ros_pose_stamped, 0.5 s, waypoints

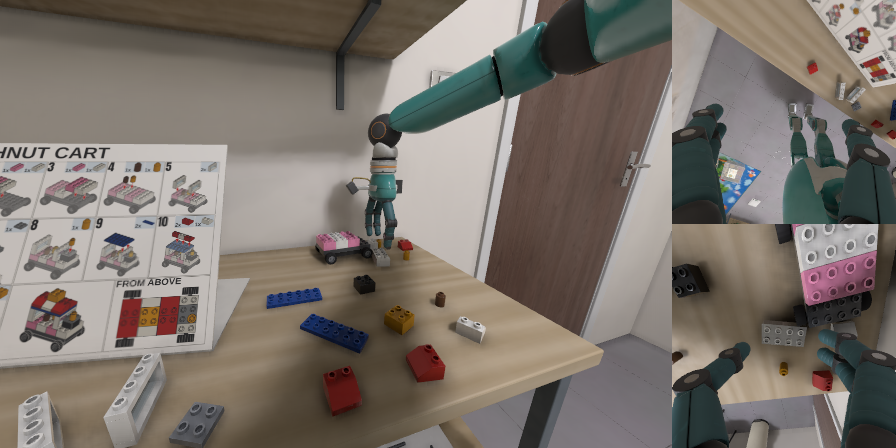R 458 -518 66, -1 0 -100, 81 -59 -1, 75, tips 0 -47 146, 12 46 146, -12 46 147. L 456 220 341, 0 0 -100, 0 -100 0, 126, tips 0 75 145, 12 -74 147, -12 -74 147. Base. Head -46 15. Camera 170 -67 239, 67 -69 -27, -72 -70 0
right_pose: {position: {x: 0.4583, y: -0.5176, z: 0.0662}, orientation: {x: -0.891, y: -0.455, z: 0.004, w: 0.002}}
right_gripper: {position: 0.0754}
right_thumb: {thumb_x: 0.0000, thumb_y: -0.0468, thumb_z: 0.1457}
right_index: {index_x: 0.0115, index_y: 0.0456, index_z: 0.1464}
right_middle: {middle_x: -0.0115, middle_y: 0.0458, middle_z: 0.1468}
left_pose: {position: {x: 0.4565, y: 0.2202, z: 0.3405}, orientation: {x: 1.000, y: 0.002, z: 0.002, w: 0.001}}
left_gripper: {position: 0.1261}
left_thumb: {thumb_x: 0.0000, thumb_y: 0.0751, thumb_z: 0.1454}
left_index: {index_x: 0.0115, index_y: -0.0740, index_z: 0.1465}
left_middle: {middle_x: -0.0115, middle_y: -0.0741, middle_z: 0.1465}
base: {forward: 0.0000, left: 0.0000, turn_left: 0.000}
head: {pan: -0.801, tilt: 0.268}

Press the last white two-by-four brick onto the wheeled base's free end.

right_pose: {position: {x: 0.4541, y: -0.5204, z: 0.0341}, orientation: {x: -0.918, y: -0.396, z: 0.004, w: 0.002}}
right_gripper: {position: 0.0758}
right_thumb: {thumb_x: 0.0000, thumb_y: -0.0472, thumb_z: 0.1457}
right_index: {index_x: 0.0115, index_y: 0.0460, index_z: 0.1464}
right_middle: {middle_x: -0.0115, middle_y: 0.0454, middle_z: 0.1462}
left_pose: {position: {x: 0.4565, y: 0.2202, z: 0.3403}, orientation: {x: 1.000, y: 0.001, z: 0.000, w: 0.000}}
base: {forward: -0.0002, left: -0.0001, turn_left: 0.000}
head: {pan: -0.799, tilt: 0.269}
